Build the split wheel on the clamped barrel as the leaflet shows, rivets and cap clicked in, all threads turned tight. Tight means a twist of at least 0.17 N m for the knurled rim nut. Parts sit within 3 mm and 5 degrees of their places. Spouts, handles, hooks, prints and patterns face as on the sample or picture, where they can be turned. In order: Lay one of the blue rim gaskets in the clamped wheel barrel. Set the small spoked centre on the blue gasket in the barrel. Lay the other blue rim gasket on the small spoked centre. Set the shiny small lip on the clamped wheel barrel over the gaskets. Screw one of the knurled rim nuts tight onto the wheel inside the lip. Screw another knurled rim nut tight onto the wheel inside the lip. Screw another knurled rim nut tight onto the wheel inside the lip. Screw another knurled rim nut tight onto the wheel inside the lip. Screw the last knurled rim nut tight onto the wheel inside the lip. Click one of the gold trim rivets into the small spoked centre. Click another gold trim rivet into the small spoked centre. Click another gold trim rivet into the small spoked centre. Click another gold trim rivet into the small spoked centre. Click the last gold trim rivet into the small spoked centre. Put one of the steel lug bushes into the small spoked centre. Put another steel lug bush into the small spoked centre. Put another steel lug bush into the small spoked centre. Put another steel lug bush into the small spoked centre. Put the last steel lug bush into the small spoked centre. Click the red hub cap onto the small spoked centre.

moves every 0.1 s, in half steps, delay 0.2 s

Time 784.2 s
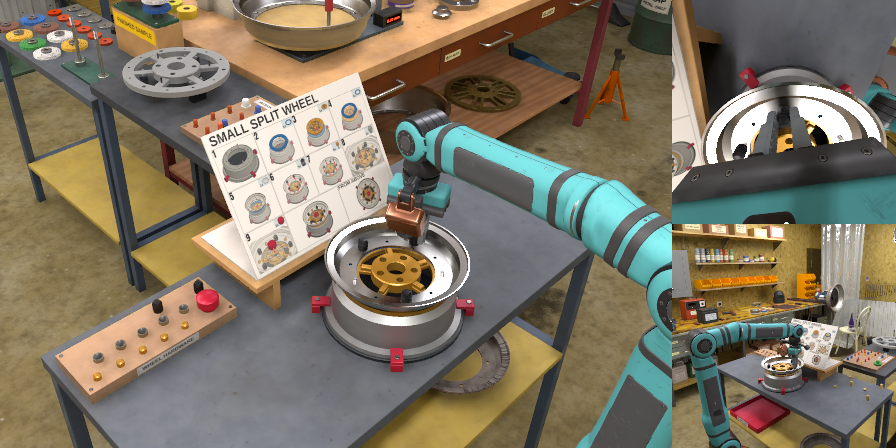C537 R542723534500600500582500443018

R501498499500650500500
R503498499500650500500
R503498499500650500500
R502498498500650500500
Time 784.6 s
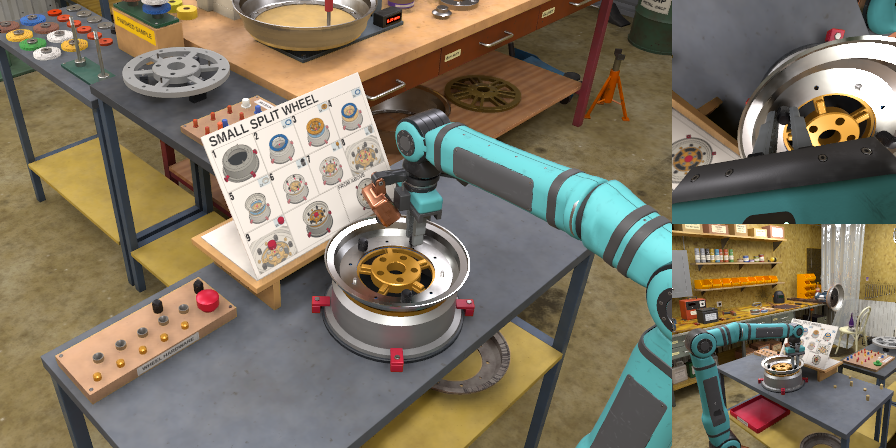C537 R542723534500600500523500403018

R502498498500650500500
R501498498500650500500
R504498498500650500500
R503498497500650500500
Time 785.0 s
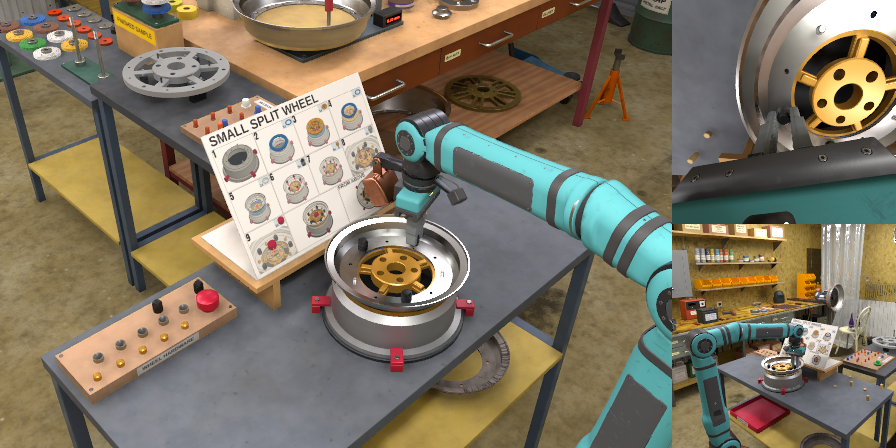C537 R542723534500600500435500424018

R502498497500650500500
R502498496500650500500
R502498499500650500500
R502498498500650500500
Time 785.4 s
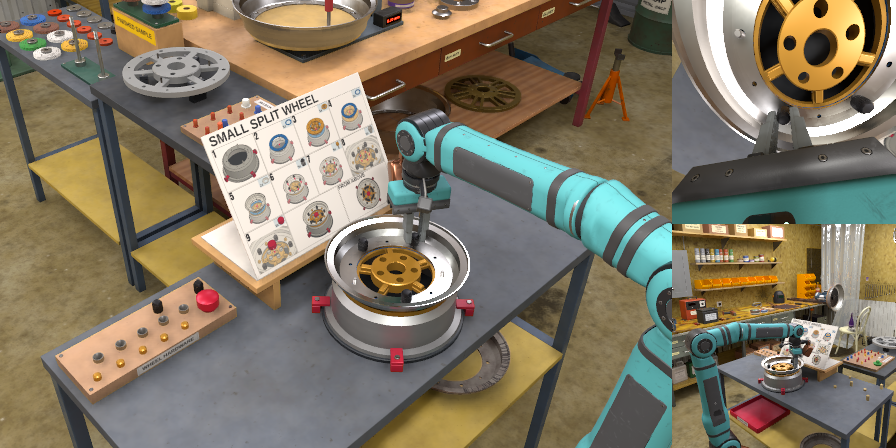C537 R542723534500600500400500498018

R502498498500650500500
R501498497500650500500
R500498497500650500500
R501498499500650500500
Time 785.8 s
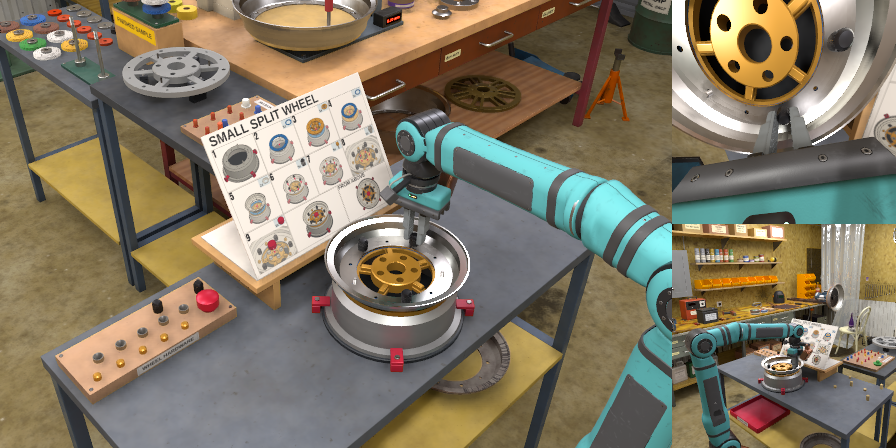C537 R542723534500600500432500573018

R501498498500650500500
R501498498500650500500
R500498498500650500500
R502498498500642500500
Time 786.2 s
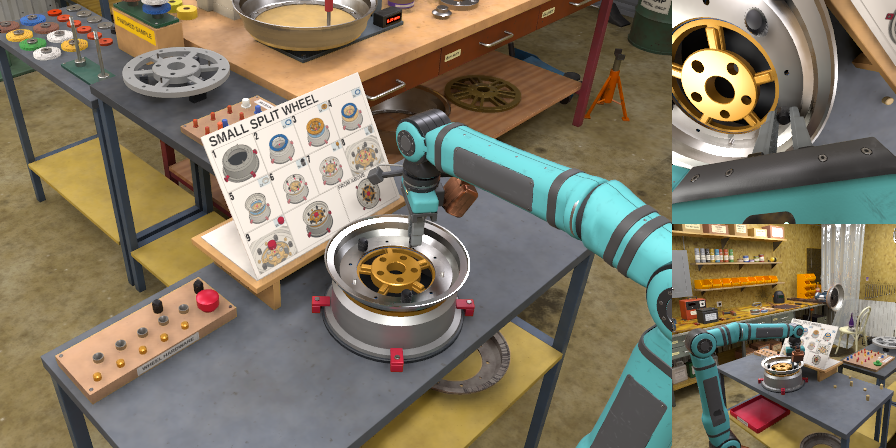C537 R542723534500600500498500600018

R501498498500604500500
hold
hold
hold
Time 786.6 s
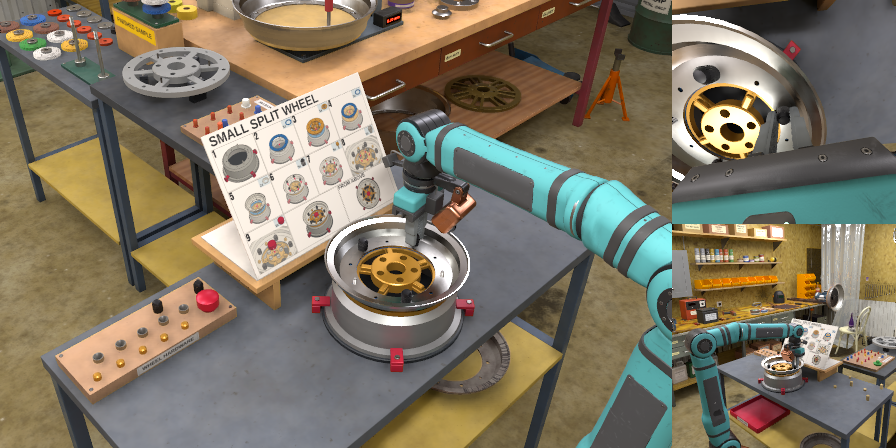C537 R542723534500600500567500575018

hold
hold
R501498499500454500510
R501498499500408500507
R502498499500368500500
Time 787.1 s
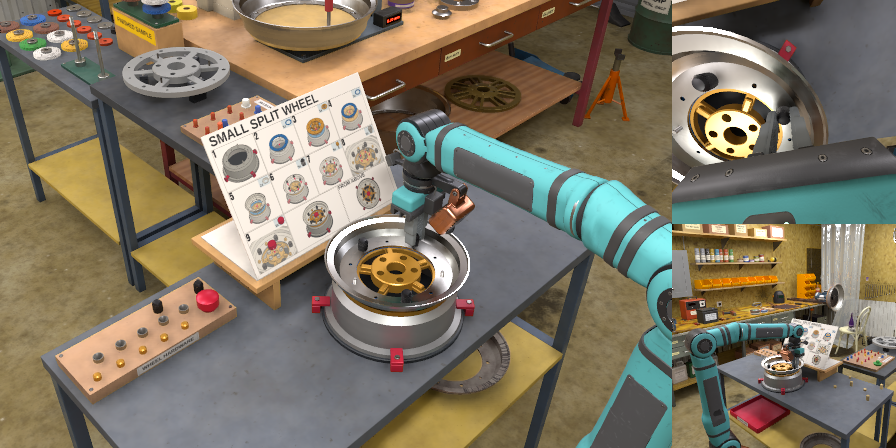C537 R542723534500600500565500576024

R502498499500354500500
R501498497500350500500
R500498498500350500500
R500498498500350500500
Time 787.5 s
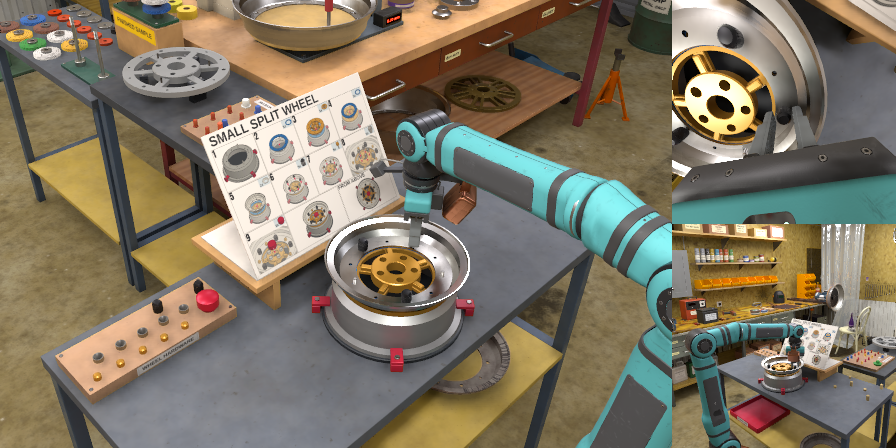C537 R543723534500600500495500600025

R501498498502350501500
R501498498502350501500
R501498498502350501500
R502498499500350500500
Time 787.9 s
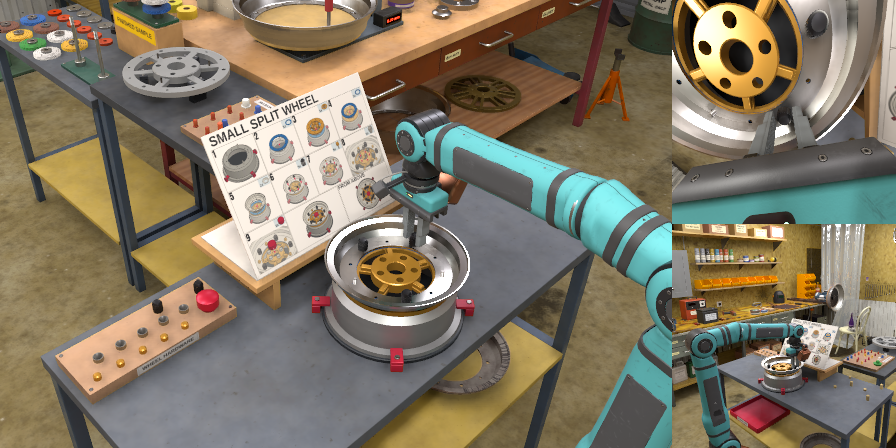C537 R542723534500600500423500563025

R502498499500350500500
R502498499500350500500
R502498498500350502500
R500498498500350502500
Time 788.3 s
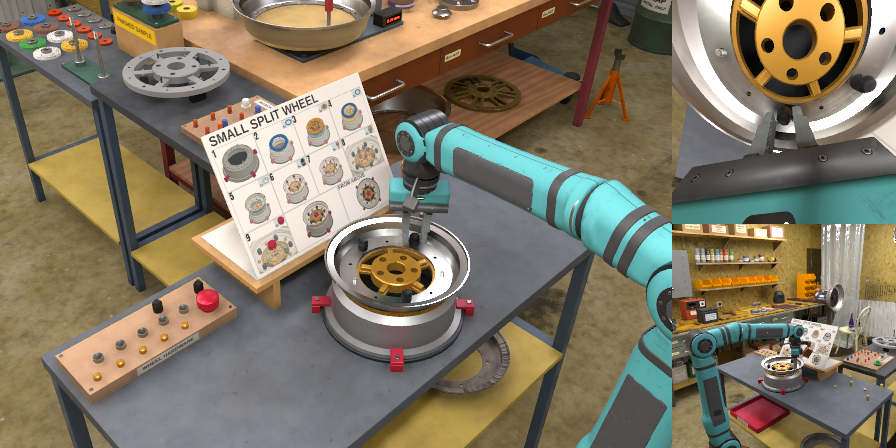C537 R542723534500600500401500485025

R501498498500350500500
R501496498500350500500
R501498499500350500500
R502498499500352500500
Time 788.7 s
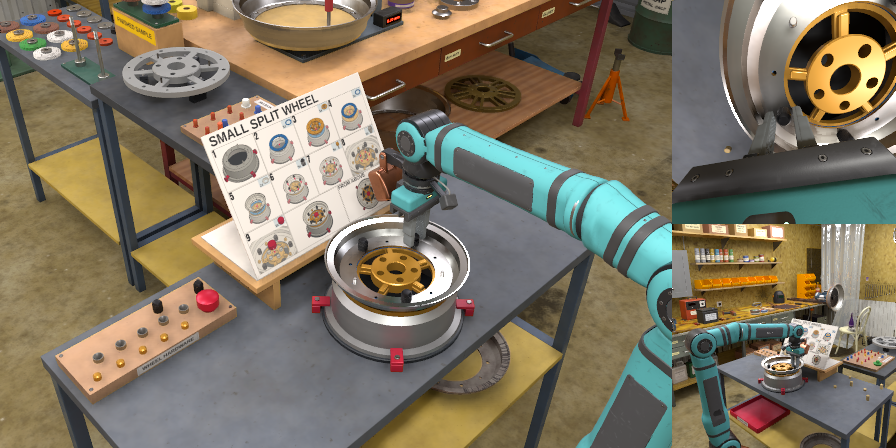C537 R542723534500600500445500416025

R502498499500352500500
R502498500500350500500
R502498498500350500500
R500498498500350500500
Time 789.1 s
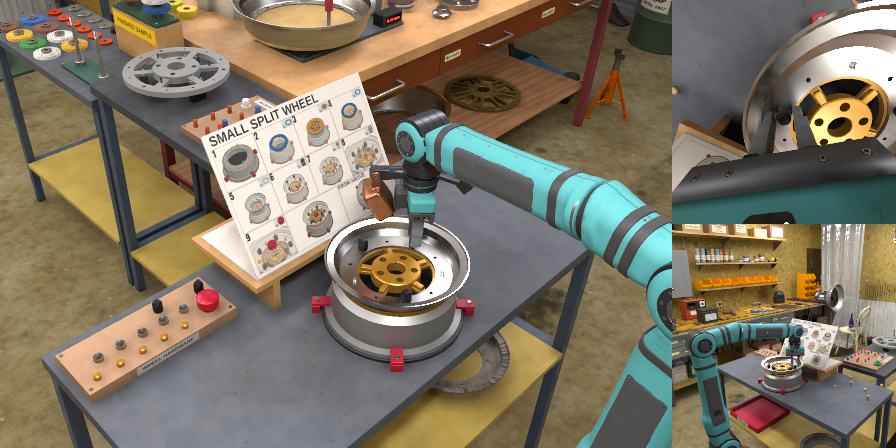C537 R542723534500600500525500403025

R501498498500350500500
R501498498500350500500
R502498499500350500500
R502498499500350500500
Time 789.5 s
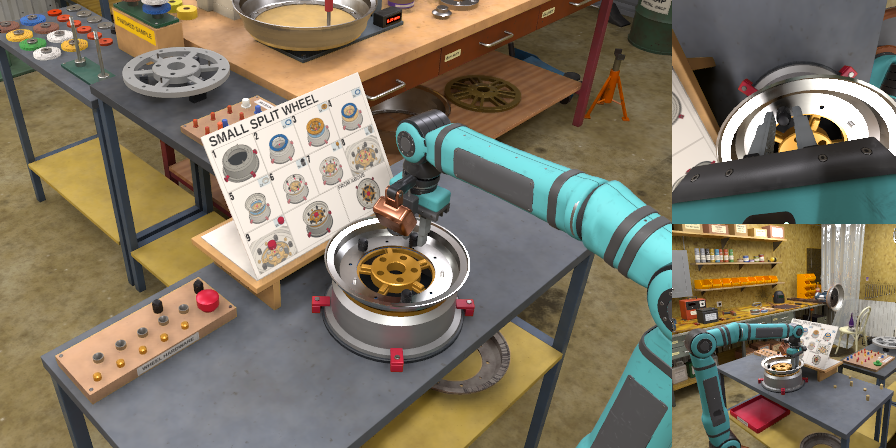C537 R542723534500600500589500454025

R499496498500358500500
R500496498500396500500
hold
hold
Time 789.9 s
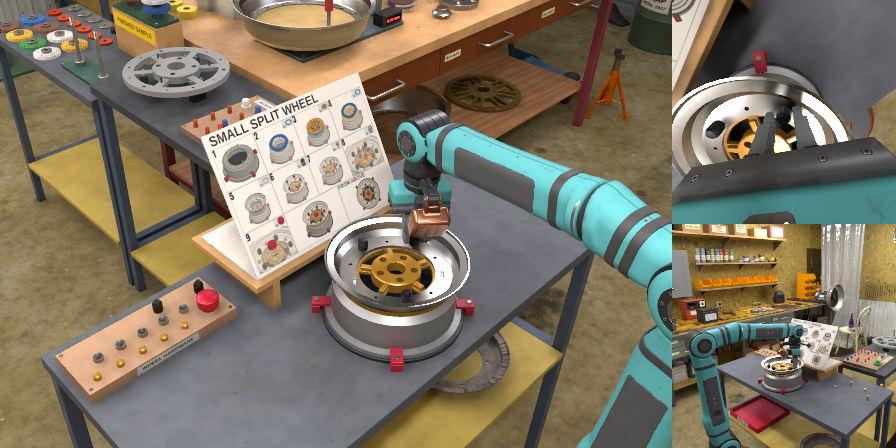C537 R542723534499600500596500530025

hold
hold
R503498499500500500486
hold
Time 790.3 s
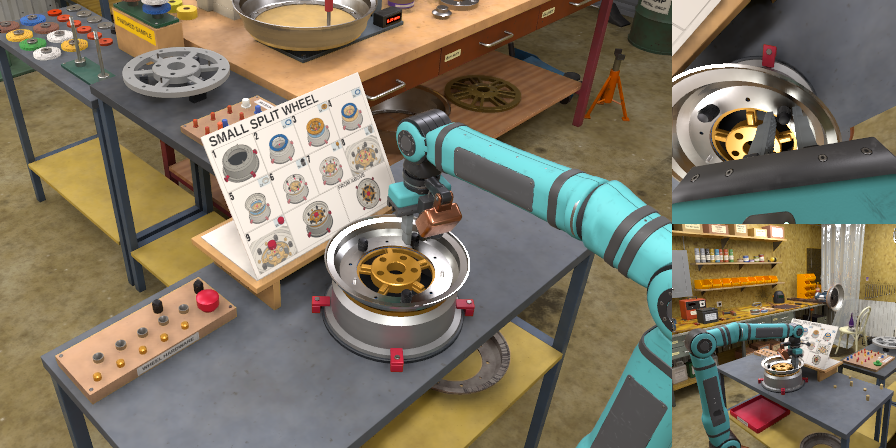C537 R542723534500600500592500538025

hold
hold
R501498498500508500500
R501498498500546500492
R501500498500592500500
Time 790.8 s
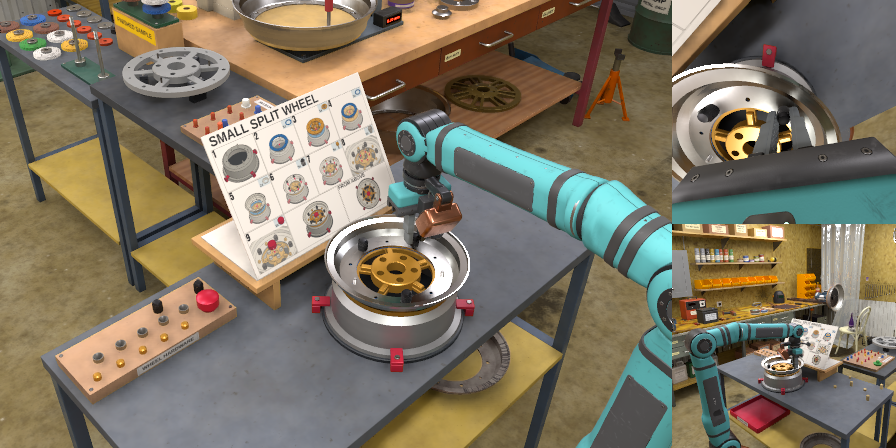C537 R542723534500600500592500538017

R501500498500628500500
R502500498500644500500
R502500498498648500500
R502500500498650500500
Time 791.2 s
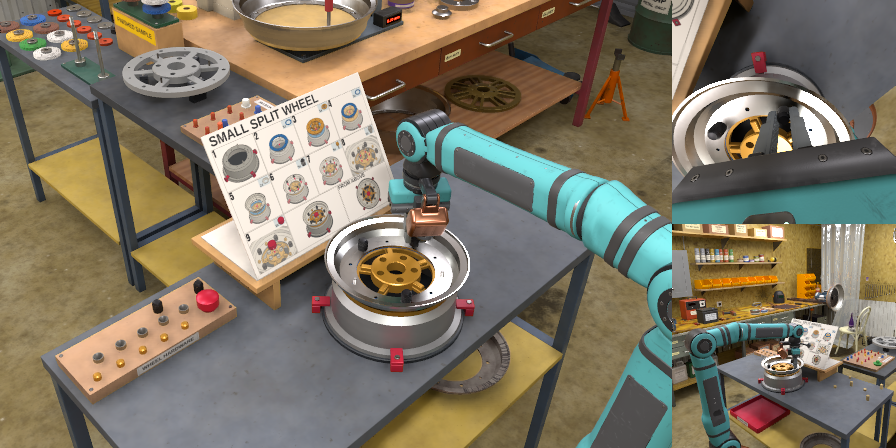C537 R542723534500600500600500501017

R502500499500650500500
R502500499500650500500
R501500499500650500500
R503500499500650500500
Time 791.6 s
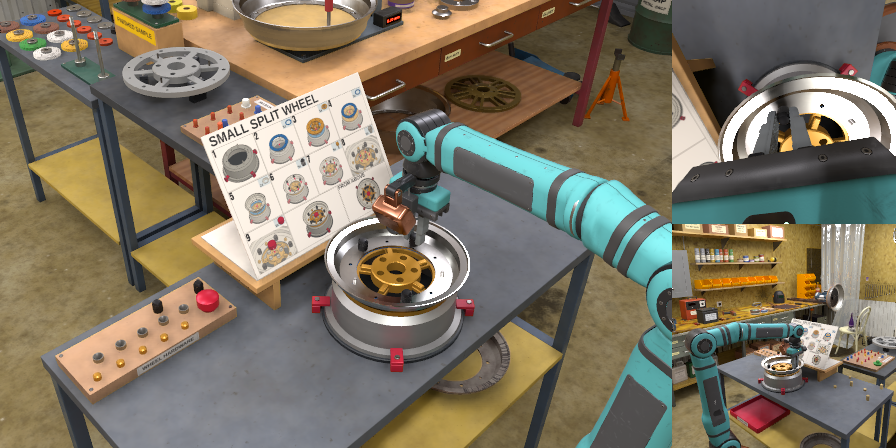C537 R542723534500600500560500420017

R503500499500650500500
R502500498500650500500
R502500498500650500500
R501500498500650500500
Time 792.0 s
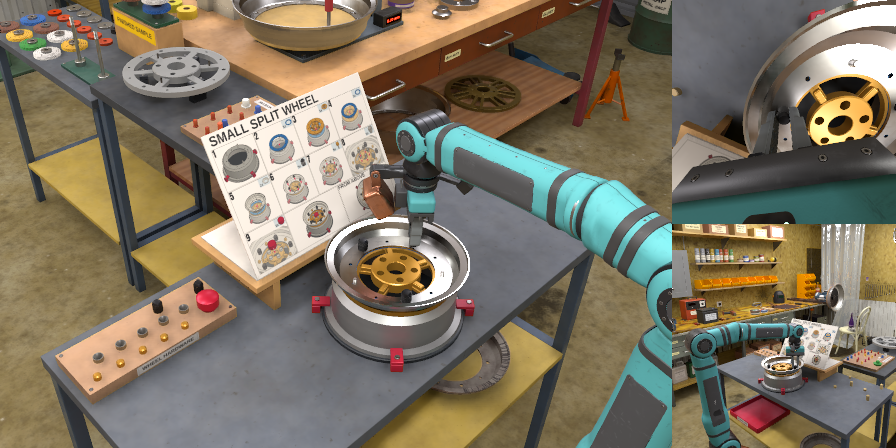C537 R542723534500600500481500402017

R503500496500650500500
R503500497500650500500
R502500497500650500500
R502500496498650499500
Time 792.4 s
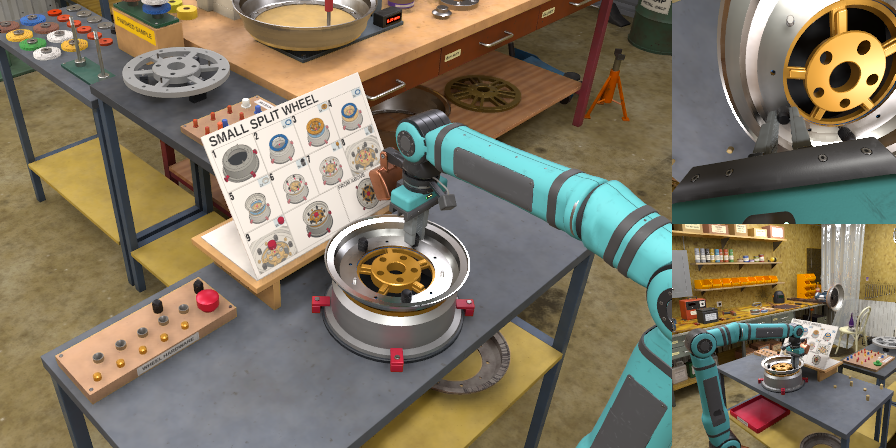C537 R542723534500600500420500440017

R502500499498650500500
R502500498498650500500
R502500498500650500500
R501500497500650500500
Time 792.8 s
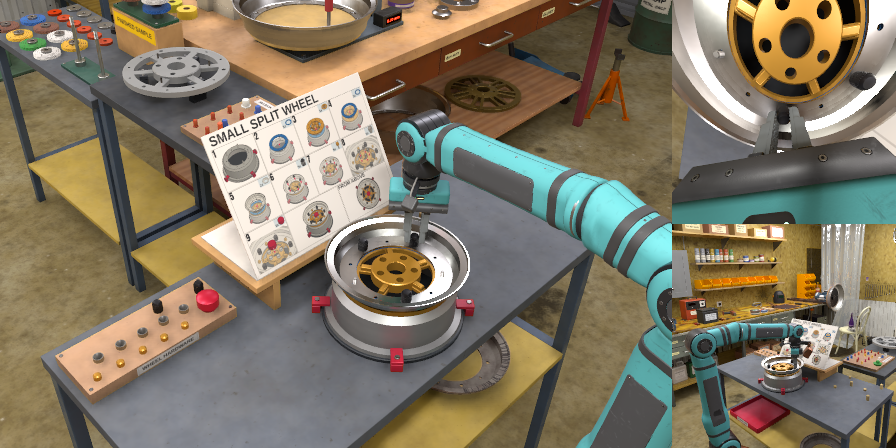C537 R542723534500600500404500529017

R500500497500650500500
R501500499500650500500
R501500498500650500500
R501500498500648500500
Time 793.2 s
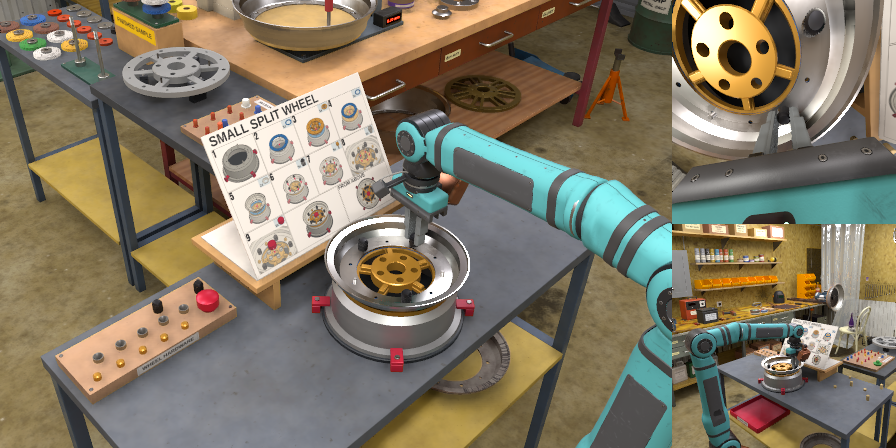C537 R542723534500600500458500591017

R500500498500648500500
R502500498500642500500
R501500498500604500500
hold
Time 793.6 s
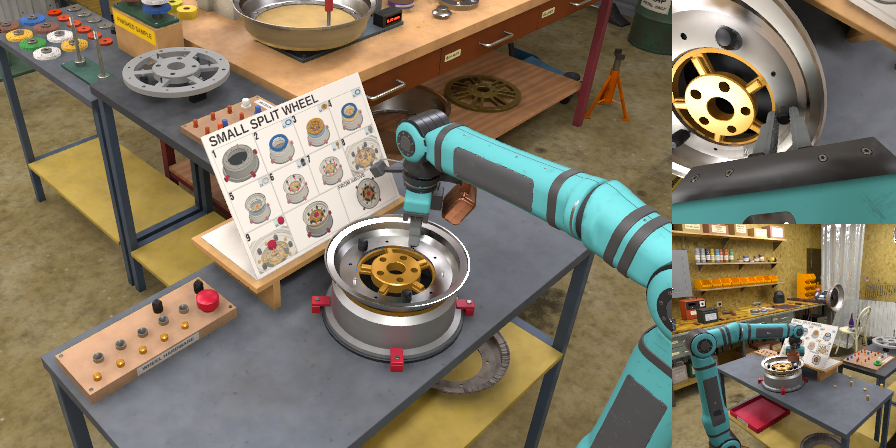C537 R542723534500600500538500592017

R502500499500522500500
hold
hold
hold
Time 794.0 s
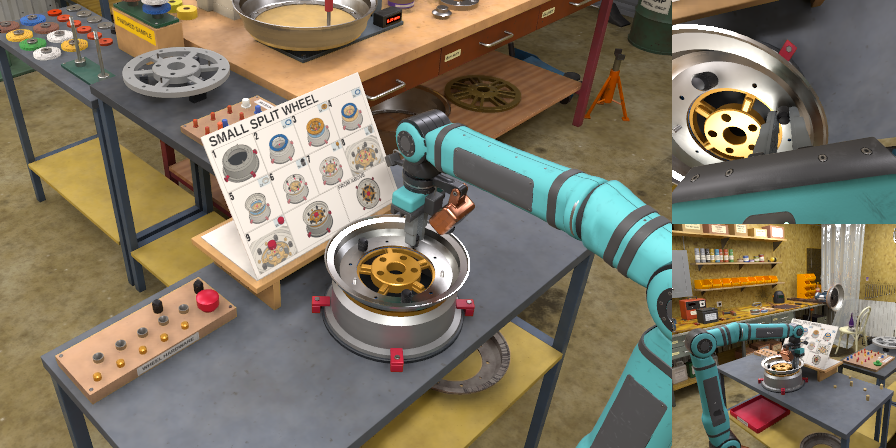C537 R542723534500600500568500573017

R501500499500454500510
R501500499500410500508
R502498499500374500500
R501496497500362500500
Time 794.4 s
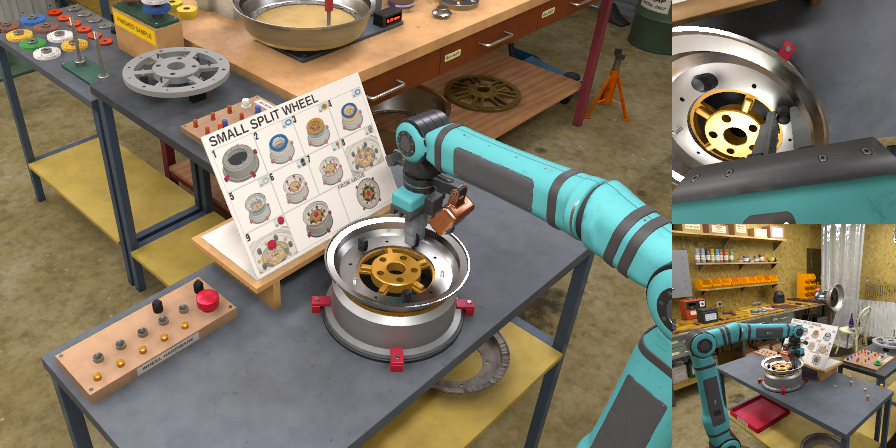C537 R542724534500600500561500579027

R501496497500360500500
R500498498500358500500
R500498498500358500500
R500498498500358500500
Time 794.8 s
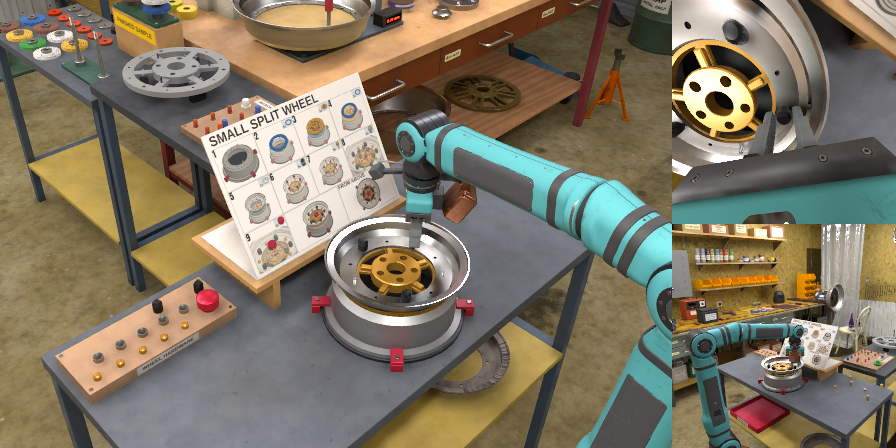C537 R542724534500600500490500599025

R501498498502358501500
R503498499502358501500
R501498499501360501500
R502498499500360500500
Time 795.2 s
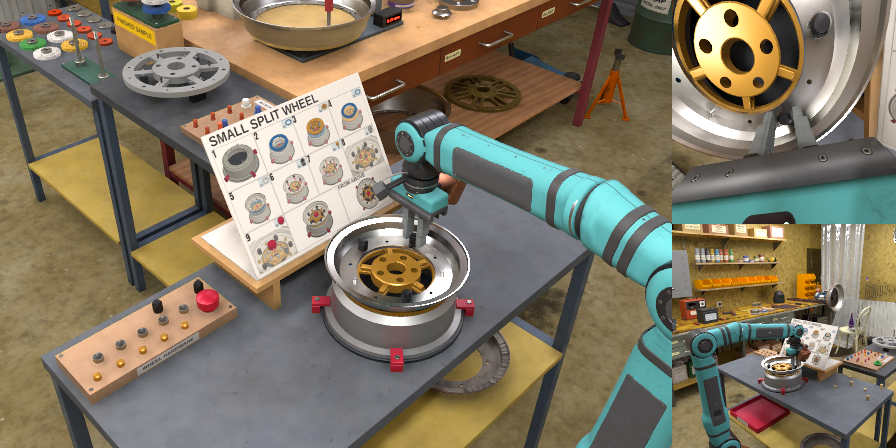C537 R542724534500600500429501570025

R501498497500360500500
R502498498500358500500
R502498498500358502500
R502498498500358502500
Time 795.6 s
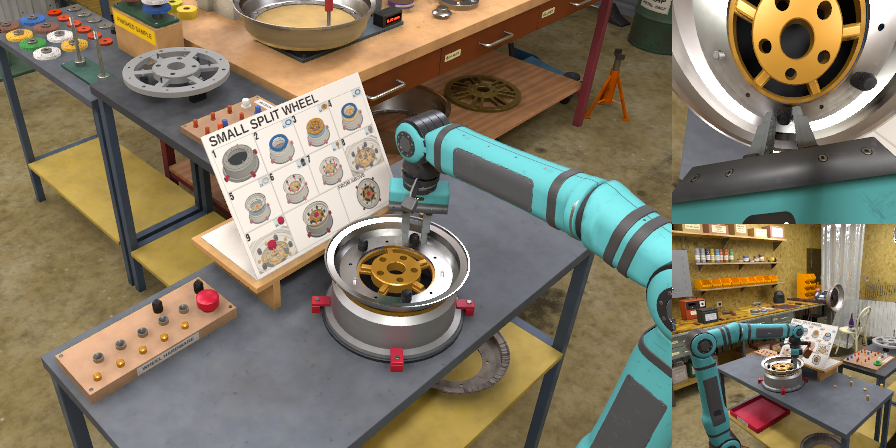C537 R542724534500600500400500499025

R501498498500358500500
R501498498500358500500
R501498499500358500500
R502498499500360500500
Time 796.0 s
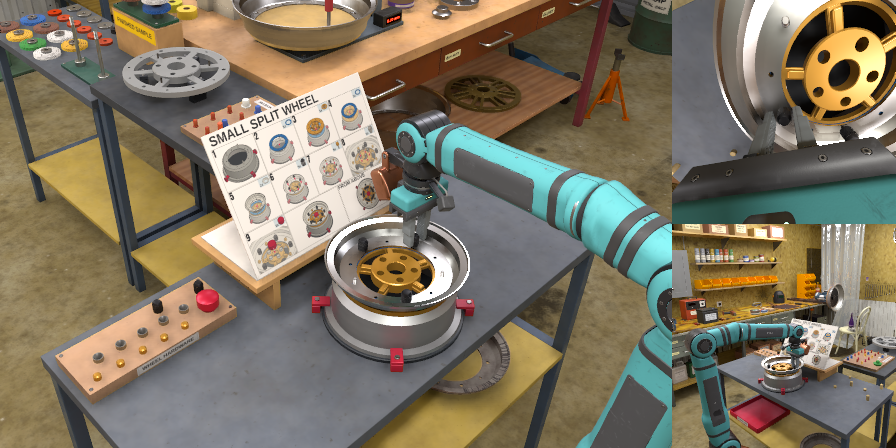C537 R542724534500600500430500428025

R502498499500360500500
R500498500500360500500
R500498500500358500500
R500498498500358500500
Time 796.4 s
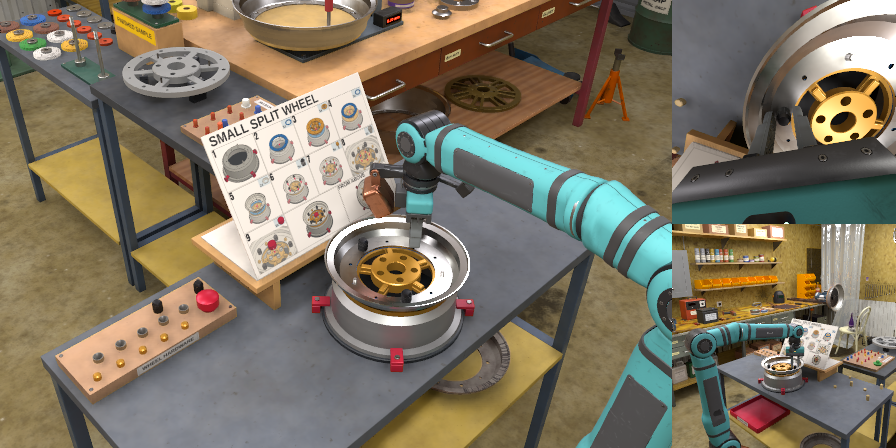C537 R542724534500600500512500401025

R501498498500358500500
R501496498500358500500
R501496499500358500500
R502498499500366500500
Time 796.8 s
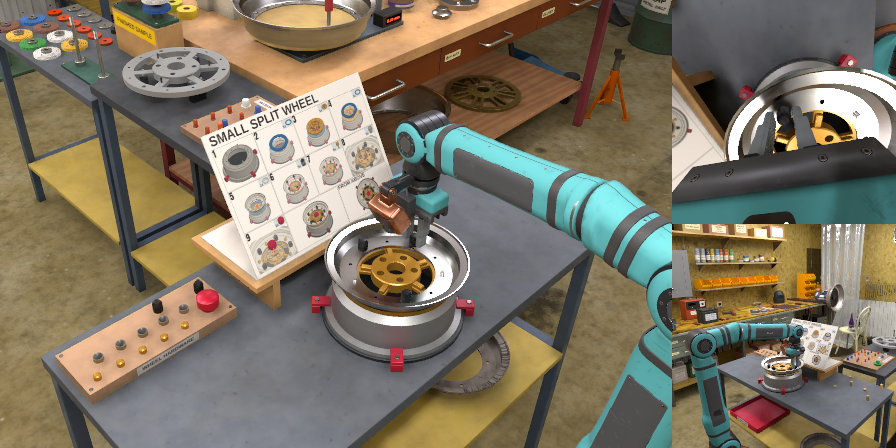C537 R542724534500600500572500431025

R501498497500402500500
hold
hold
hold
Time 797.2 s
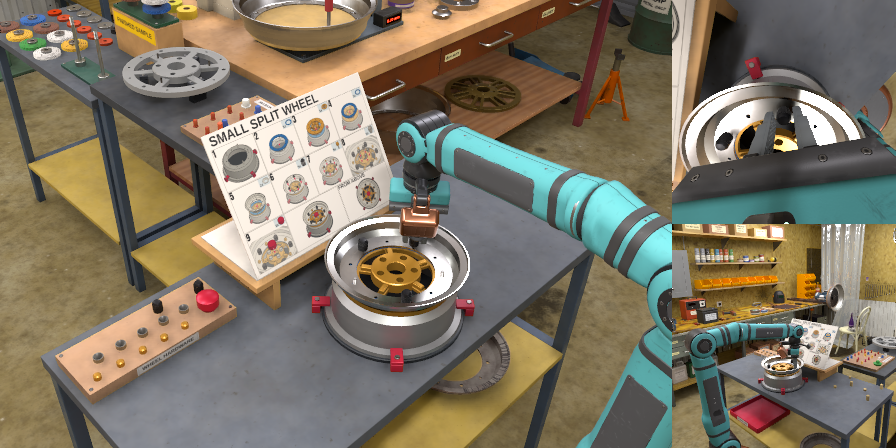C537 R542724534500600500600500502025

hold
R502498498500500500486
hold
hold
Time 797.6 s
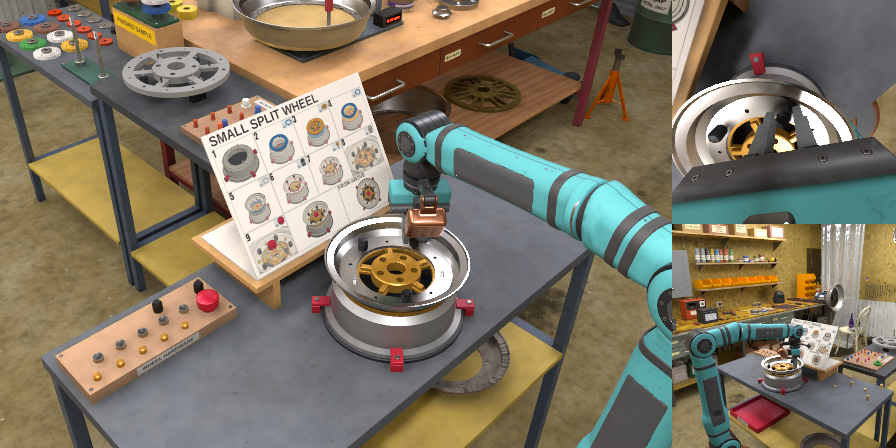C537 R542724534500600500600500507018

hold
R502498498500508500500
R502498498500544500490
R502498498500586500500
R502498500500620500500
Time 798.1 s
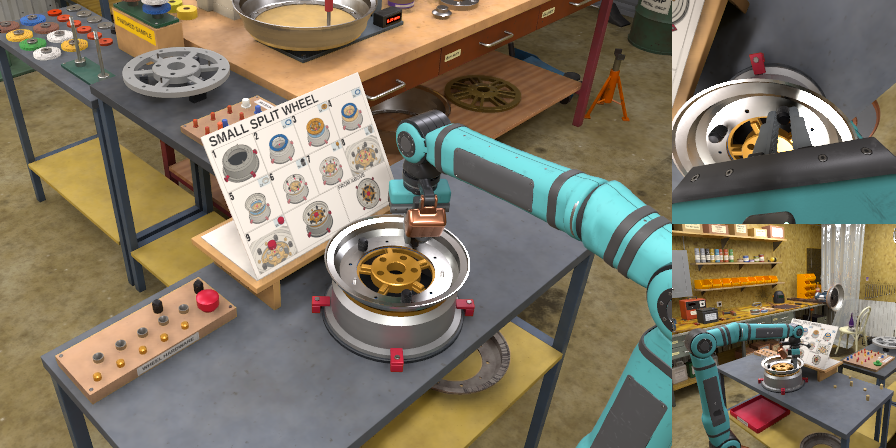C537 R542724534500600500600500501017

R502498500500636500500
R502498499500642500500
R502498499500642500500
R502498499500642500500
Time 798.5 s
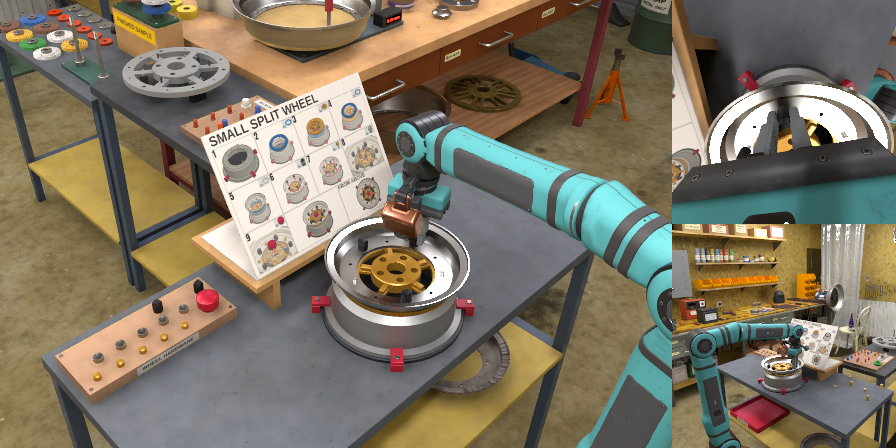C537 R542724534500600500578500437017

R501498498500642500500
R503498499500642500500
R502498499500636500500
R502498498500612500500
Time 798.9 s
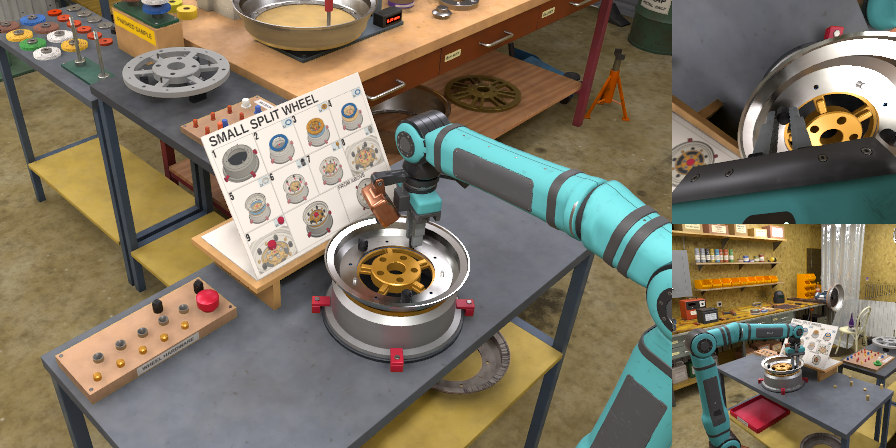C537 R542724534500600500510500400017

R502498498500584500500
R503498497500562500500
R503498497500550500500
R503498496500548500500
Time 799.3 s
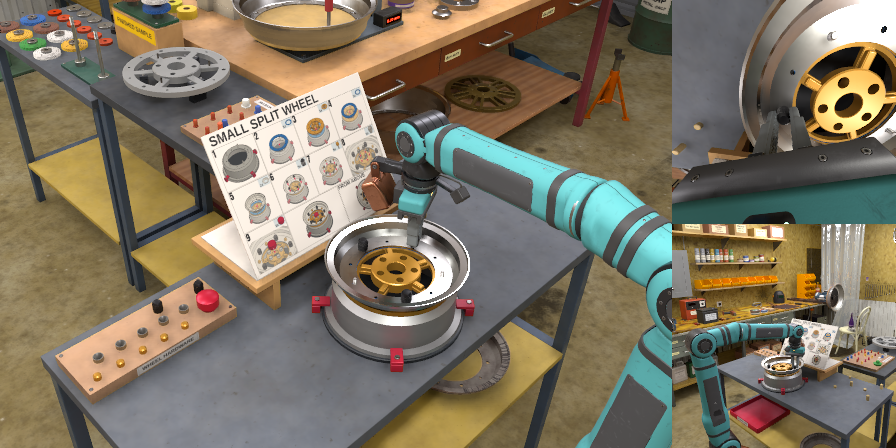C537 R542724534500600500456500410017

R503498498500552500500
R503498498500576500500
R503498498500604500500
R503498497500626500500
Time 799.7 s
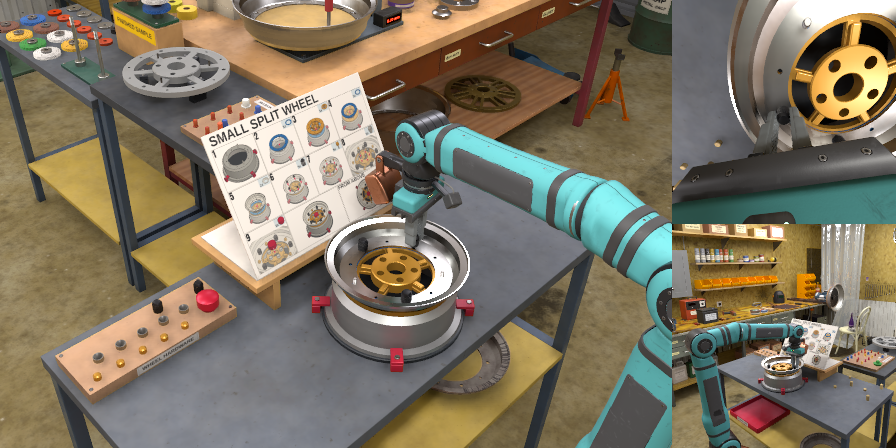C537 R542724534500600500431500427017

R502498497500636500500
R502498496500640500500
R501498496500642500500
R502498496500642500500
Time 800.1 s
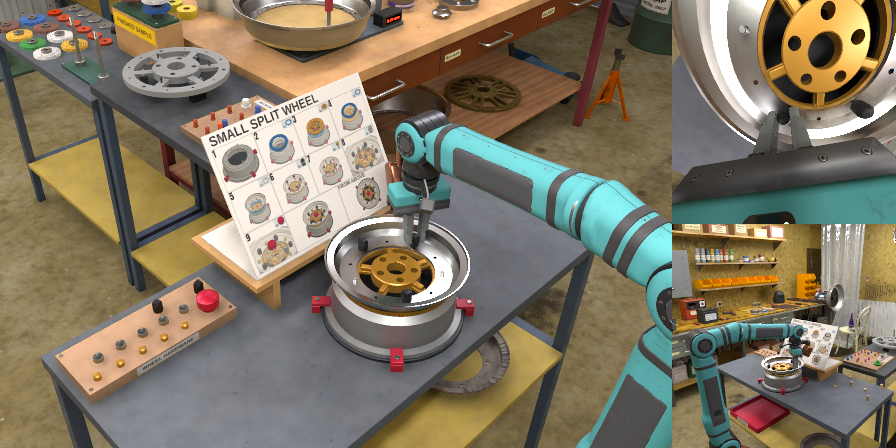C537 R542724534500600500402500481017

R502498498500642500500
R501498497500640500500
R501498497500640500500
R500498497500642500500
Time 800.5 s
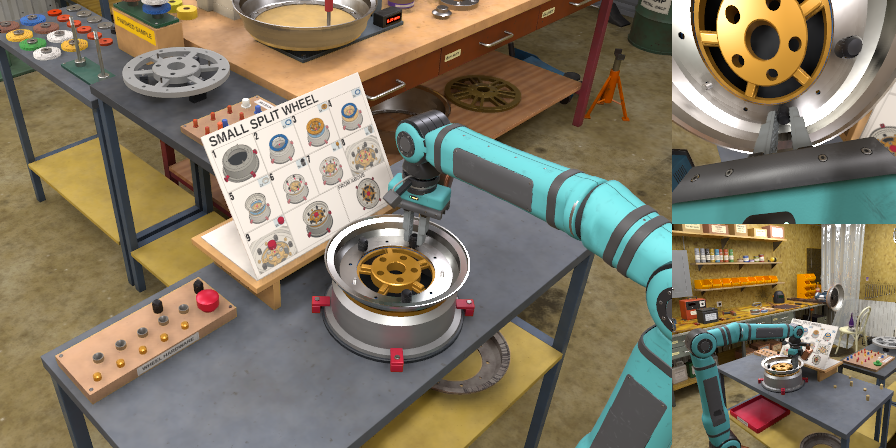C537 R542724534500600500424500564017

R501498498500638500500
R501498498500612500500
R501498498500584500500
R500498498500470500500
